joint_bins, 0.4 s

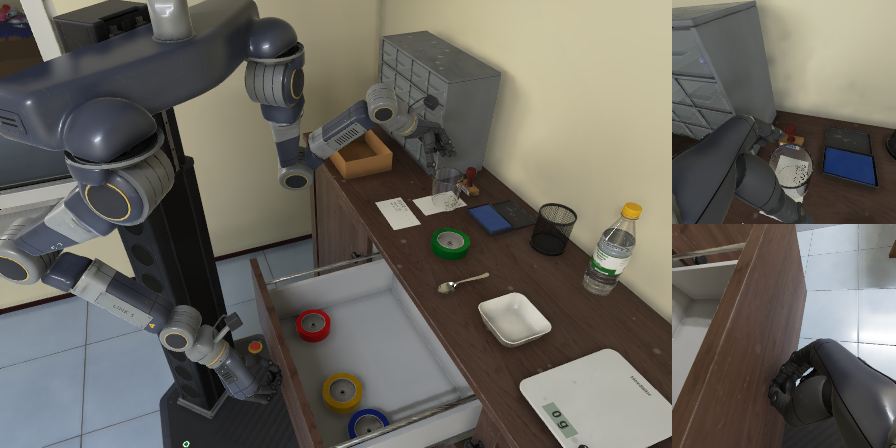R joints -14 -51 -4 100 -12 -10 95, 210 -111 88, 28 72 -64, 63 -64 -44, 11, tips 23 40 121, 21 62 124, 3 70 126, -13 62 122, -28 64 109. L joints -85 -22 112 124 1 -89 71, 406 441 368, 50 -8 -86, -17 -99 -1, 96, tips 15 12 123, 21 -101 126, 4 -106 126, -13 -107 122, -27 -101 104. Torso joints 569. Camera 598 -611 987, -33 71 -62, 91 41 -1

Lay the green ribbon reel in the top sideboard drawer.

128 128 128 128 128 128 128 0 128 128 128 128 128 128 128 128 128 128 128 128 128 128 128 108 125 111 132 141 134 113 255 128 128 128 128 128 128 128 128 128 128 128 128 128 128 128 128
